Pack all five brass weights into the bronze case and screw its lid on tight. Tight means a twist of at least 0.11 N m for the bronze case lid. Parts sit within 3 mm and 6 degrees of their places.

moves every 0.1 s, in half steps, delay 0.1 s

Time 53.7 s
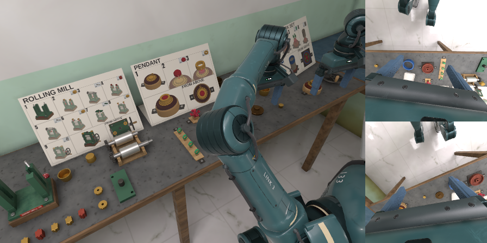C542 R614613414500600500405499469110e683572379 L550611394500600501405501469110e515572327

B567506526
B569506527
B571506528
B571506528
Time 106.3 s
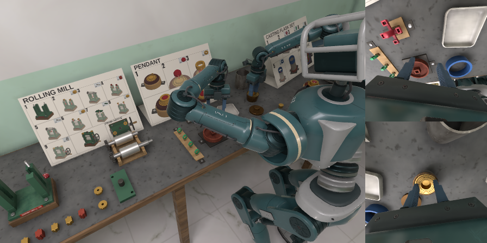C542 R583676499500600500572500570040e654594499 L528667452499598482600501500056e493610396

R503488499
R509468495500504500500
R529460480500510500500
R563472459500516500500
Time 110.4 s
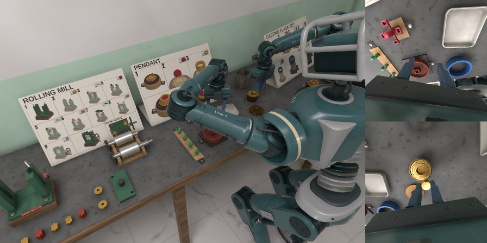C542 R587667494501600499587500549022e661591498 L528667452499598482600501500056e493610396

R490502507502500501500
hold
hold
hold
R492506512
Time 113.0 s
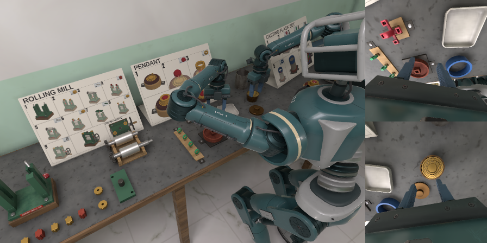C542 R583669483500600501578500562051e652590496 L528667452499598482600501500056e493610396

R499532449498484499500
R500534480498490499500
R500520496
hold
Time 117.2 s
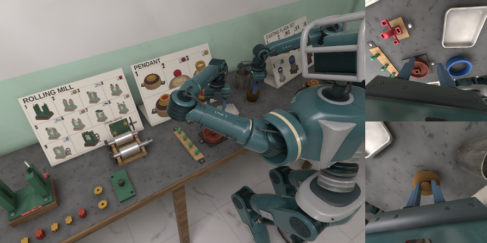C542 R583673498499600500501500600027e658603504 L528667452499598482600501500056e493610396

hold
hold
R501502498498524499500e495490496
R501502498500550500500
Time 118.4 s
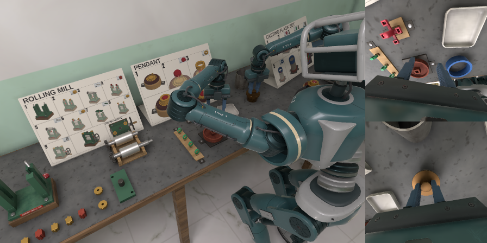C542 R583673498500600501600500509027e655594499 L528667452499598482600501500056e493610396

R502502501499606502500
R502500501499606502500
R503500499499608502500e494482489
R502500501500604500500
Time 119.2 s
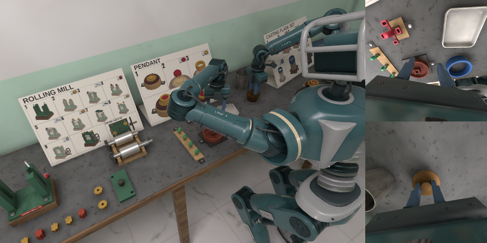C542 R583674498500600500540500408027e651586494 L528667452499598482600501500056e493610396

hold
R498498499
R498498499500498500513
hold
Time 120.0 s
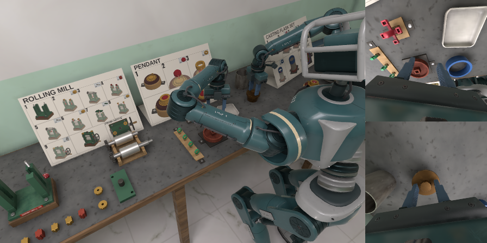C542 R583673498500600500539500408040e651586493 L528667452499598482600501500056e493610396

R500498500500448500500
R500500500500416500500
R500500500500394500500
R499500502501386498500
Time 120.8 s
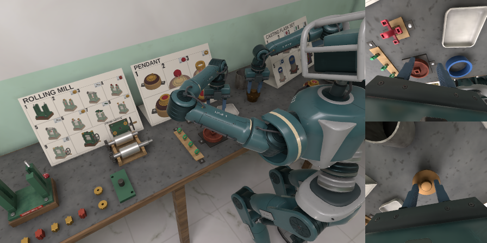C542 R583673498500600500599500511040e655595500 L528667452499598482600501500056e493610396

R498500499500382500500
R500500500500384500500e504522511
R500502500500384500500
R500502500501382498500
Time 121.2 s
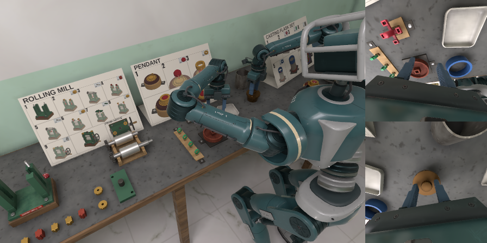C542 R583673498499600500558500581040e657601503 L528667452499598482600501500056e493610396

R500500500501382498500
R500500500498382499500e503518508
R500500500498382499500
R500500500500382500500
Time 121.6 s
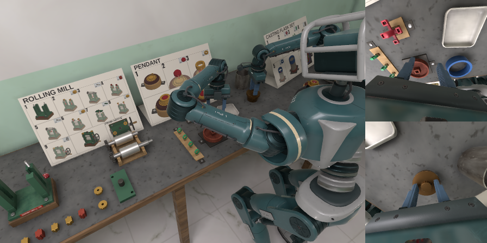C542 R583673498500600499477501597040e657606505 L528667452499598482600501500056e493610396

R500500500500382500500
R501500498501382498500
R498500499501384498500e498514504
R500500500498384499500
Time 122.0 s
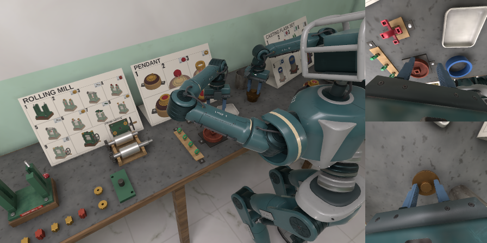C542 R583673498500600500408500538040e658611507 L528667452499598482600501500056e493610396

R500500500498382499500
R500502500500382500500e500514504
R500500500501386498500
R500500500501404498500
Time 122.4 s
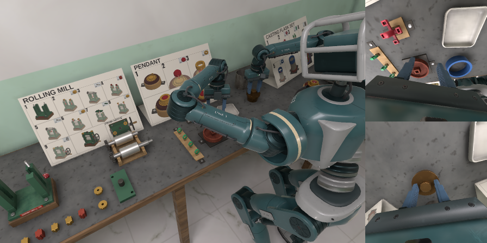C542 R583673498500600500406500466040e658613508 L528667452499598482600501500056e493610396

R500500500500426500500
R500500500500458500500
R500500500
hold
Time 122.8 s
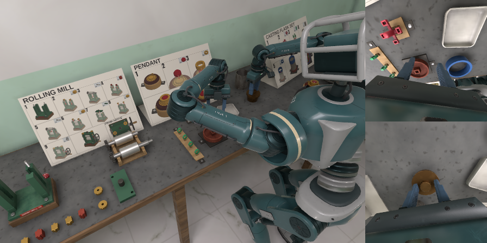C542 R583673498500600500430500429040e658616509 L528667452499598482600501500056e493610396

hold
R500500500500500500460
hold
hold
hold
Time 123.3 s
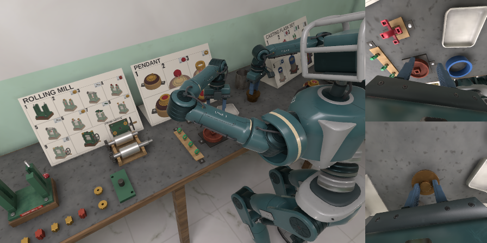C542 R583673498500600500430501429029e658616509 L528667452499598482600501500056e493610396

hold
hold
R500502500500514500500
R500504500500538500500
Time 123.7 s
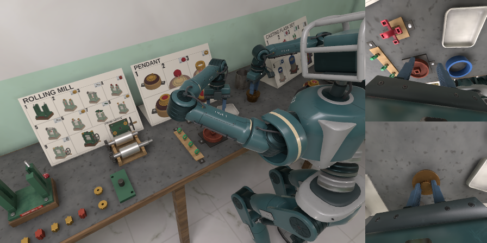C542 R583673498500600500429500429027e658616509 L528667452499598482600501500056e493610396

R498504499500570500500e499490497
R498504499499596502500
R498504499499612502500
R498504499499618502500e500484496
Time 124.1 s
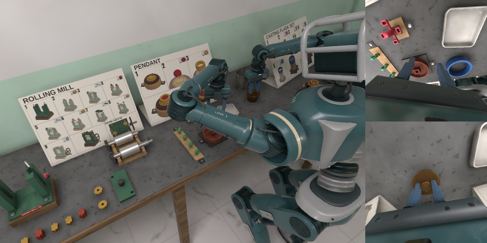C542 R583673498501600500401501486027e658613508 L528667452499598482600501500056e493610396

R498504499499618502500
R498504499501618503500
R498504499501618503500e501482494
R498504499501620503500
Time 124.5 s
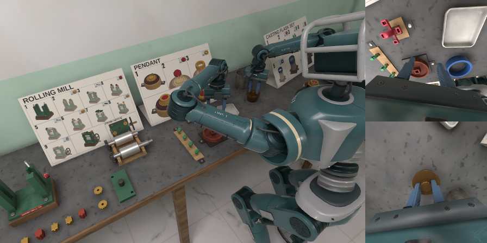C542 R583673498501600500424501564027e658610507 L528667452499598482600501500056e493610396

R498504499501620503500
R498504499501618503500
R498504499501618503500e498474490
R498504499502618501500
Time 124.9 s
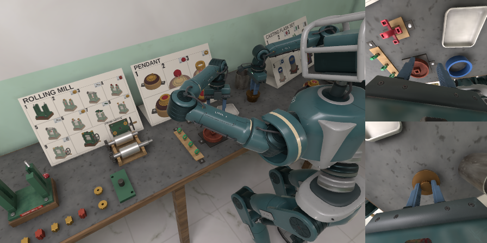C542 R583673498500600499498501600027e658606505 L528667452499598482600501500056e493610396

R498504499502618501500
R498504499502618501500
R498504499500618500500
R498504499500618500500e492474488
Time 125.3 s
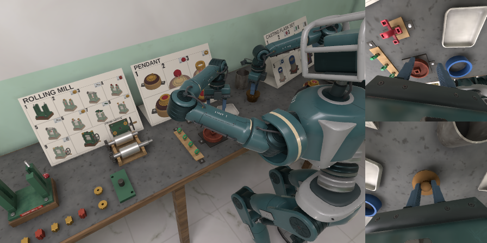C542 R583673498500600500573500568027e657601503 L528667452499598482600501500056e493610396

R498504499502618501500
R500504500502620501500
R500504500499620502500
R500502500499618502500e491472481
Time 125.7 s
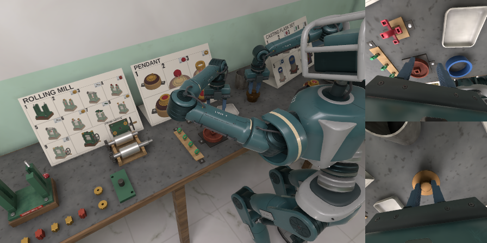C542 R583674498500600501600500500027e655597501 L528667452499598482600501500056e493610396

R500502500499618502500
R500500500502618501500
R500500500502606501500
R500500500500586500500
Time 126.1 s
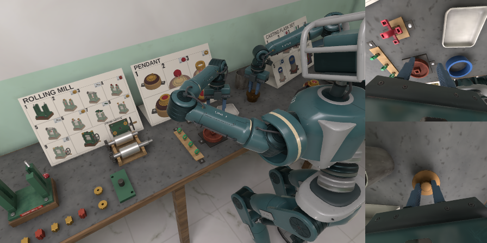C542 R583674498500600500567500426027e653591497 L528667452499598482600501500056e493610396

R500500500500558500500
R500498500500526500500
hold
hold
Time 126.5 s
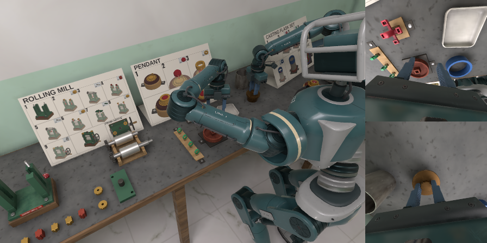C542 R583674498500600500539500408027e652588495 L528667452499598482600501500056e493610396

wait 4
R500496500500500500513
hold
hold
hold
R500502500500486500500
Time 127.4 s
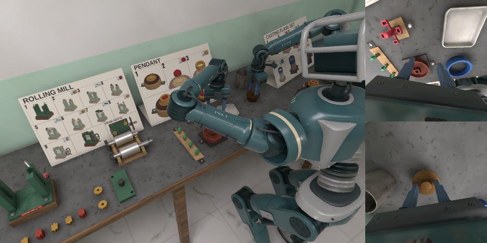C542 R583673498500600500539500408040e652588495 L528667452499598482600501500056e493610396

R500502500500462500500
R500500500500432500500
R500500500500404500500
R500500500500388500500e509524518
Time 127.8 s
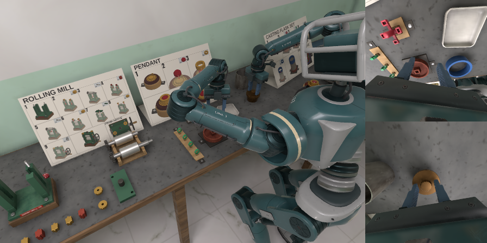C542 R583673498500600500568500426040e654591497 L528667452499598482600501500056e493610396

R500502500500384500500
R500500500501384498500
R500500500501382498500
R500500500498382499500
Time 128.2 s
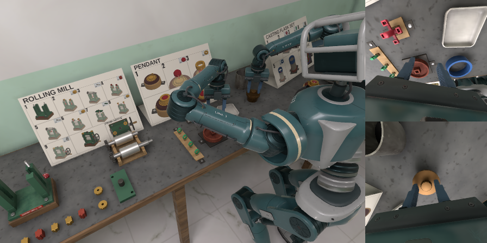C542 R583673498500600500600500490040e655595500 L528667452499598482600501500056e493610396

R500502500498382499500
R500502500500384500500e504520511
R500500500500384500500
R501500498500382500500
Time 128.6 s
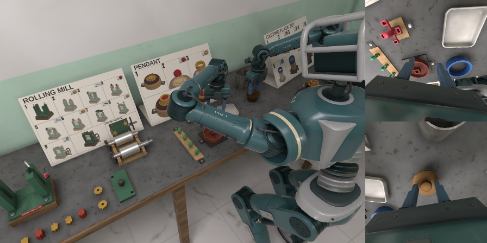C542 R583673498500600500574500568040e657601503 L528667452499598482600501500056e493610396

R500500500500382500500
R500500500501382498500
R498500499501382498500e499516506
R500500500498382499500
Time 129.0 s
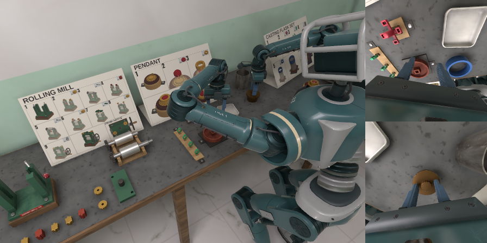C542 R583673498500600500498500600040e658606506 L528667452499598482600501500056e493610396

R500500500498382499500
R500500500500382500500
R498500499500382500500e500514504
R500500500501382498500
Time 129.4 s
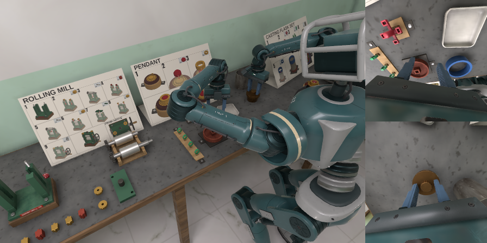C542 R583673498500600500418500557040e658611507 L528667452499598482600501500056e493610396

R500502500501382498500
R500502500498384499500
R502500501498384499500e498514504
R500500500500394500500
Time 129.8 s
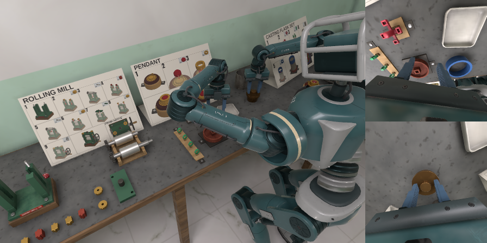C542 R583673498500600499403500476040e658615508 L528667452499598482600501500056e493610396

R500500500501414498500
R500500500501442498500
R500500500500472500500
hold
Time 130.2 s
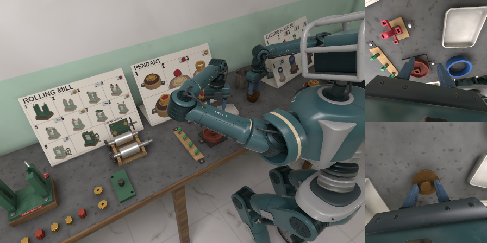C542 R583673498500600500429500429040e658616509 L528667452499598482600501500056e493610396

R500500500
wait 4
R500502500
hold
hold
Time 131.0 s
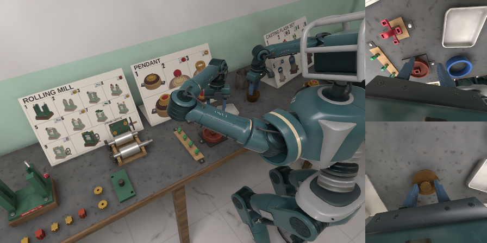C542 R583673498500600500430500429040e658616509 L528667452499598482600501500056e493610396

hold
R500500500500500500460
hold
hold
hold
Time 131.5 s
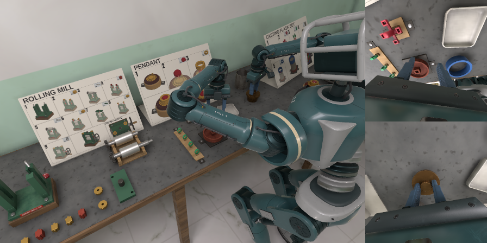C542 R583674498500600500430500429027e658616509 L528667452499598482600501500056e493610396

hold
hold
R498500499500514500500
R498500499500538500500
R498502499500570500500e499488497
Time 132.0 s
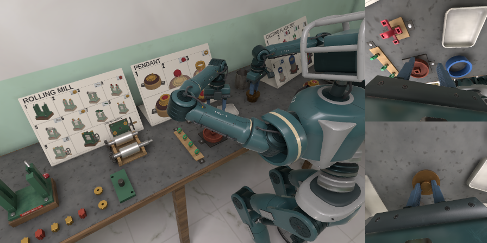C542 R583674498500600500427500431027e658616509 L528667452499598482600501500056e493610396

R498502499500596500500
R498504499501612503500
R498504499501618503500e500484496
R498506499499618502500
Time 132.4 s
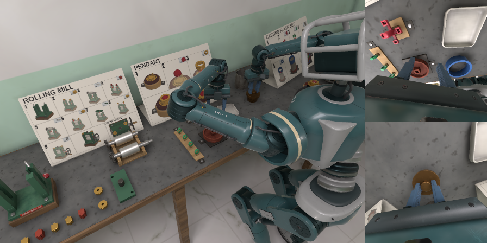C542 R583674498501600500401500486027e658614508 L528667452499598482600501500056e493610396

R498506499499618502500
R498508499501618503500
R498508499501618503500e501482494
R498510499501618503500e499480493
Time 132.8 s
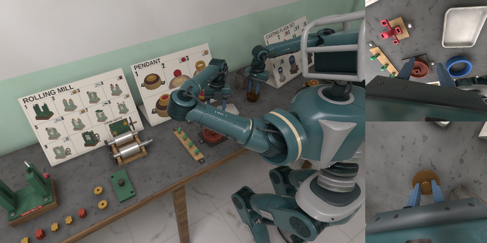C542 R583674498500600500424501565027e658611507 L528667452499598482600501500056e493610396

R498510499499618502500e497480492
R498512499499618502500
R498512499500618500500
R498514499500618500500
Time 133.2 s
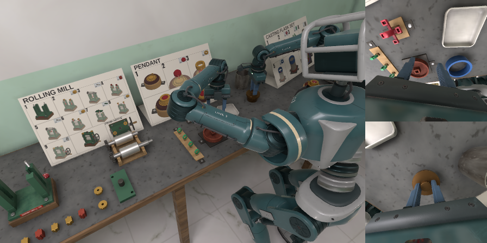C542 R583674498499600500498500600027e658606506 L528667452499598482600501500056e493610396

R498514499500618500500
R498516499499618502500e493480490
R498516499499620502500
R498516499500620500500
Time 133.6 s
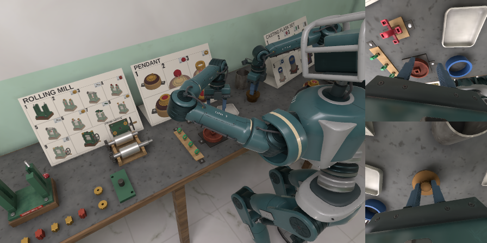C542 R583674498500600500573500568027e657602504 L528667452499598482600501500056e493610396

R500518500500618500500
R500518500500618500500
R500518500499618502500e487478485
R500518500499618502500e485476484
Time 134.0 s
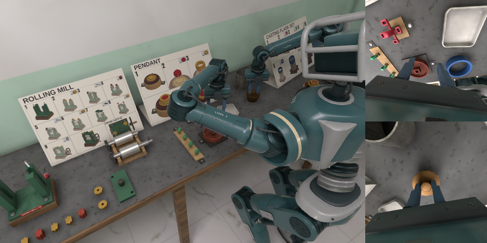C542 R583674498500600501598500480027e655596500 L528667452499598482600501500056e493610396

R500516500500618500500e483476483
R500516500498608499500e483478483
R500516500498588499500
R500514500500558500500
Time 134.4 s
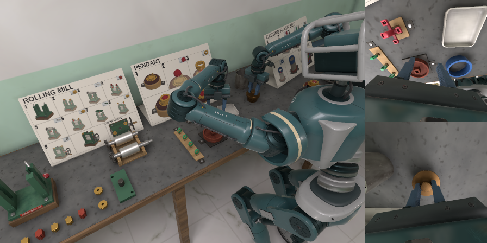C542 R583675498500600501555501417027e652590496 L528667452499598482600501500056e493610396

R500514500500528500500
R502512501
hold
R502512501498502499500
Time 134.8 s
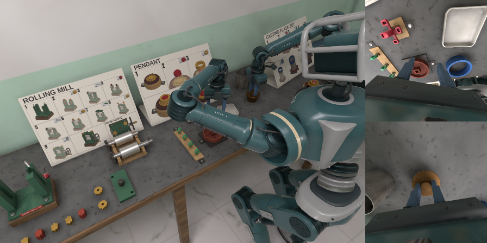C542 R583675498500600501539501408027e652589496 L528667452499598482600501500056e493610396

hold
hold
R502504501
R502498501498502499528
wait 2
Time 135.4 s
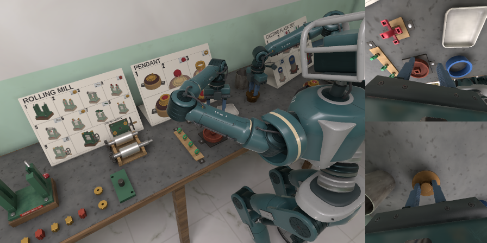C542 R583675498500600500538500408034e652589496 L528667452499598482600501500056e493610396

hold
hold
hold
R500496500
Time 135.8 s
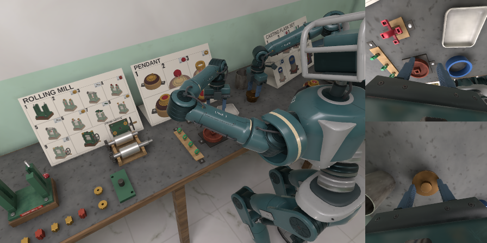C542 R583675498500600500538500408055e652589496 L528667452499598482600501500056e493610396

R500482500
R501462498
R503440493
R505422485
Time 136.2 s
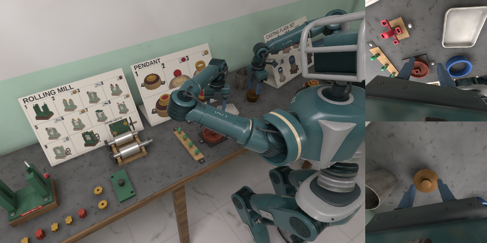C542 R583667498500600500538500408055e654587494 L528667452499598482600501500056e493610396

R506414478
R508418477
R507438481
R504458486
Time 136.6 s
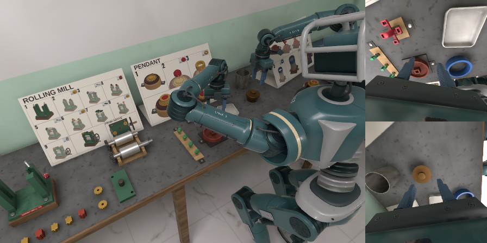C542 R585652494500600500538500408055e658582490 L528667452499598482600501500056e493610396

R503480493
R502492496
hold
hold
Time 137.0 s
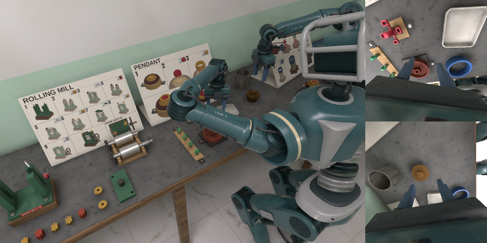C542 R585648492500600500538500408055e660580489 L528667452499598482600501500056e493610396

hold
hold
hold
hold
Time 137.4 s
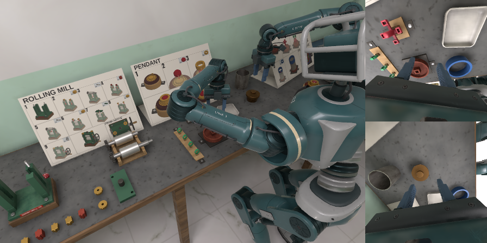C542 R585648492500600500538500408055e659580489 L528667452499598482600501500056e493610396

hold
hold
hold
hold
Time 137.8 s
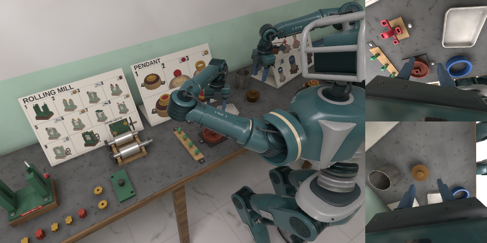C542 R585648492500600500538500408055e659580489 L528667452499598482600501500056e493610396

done
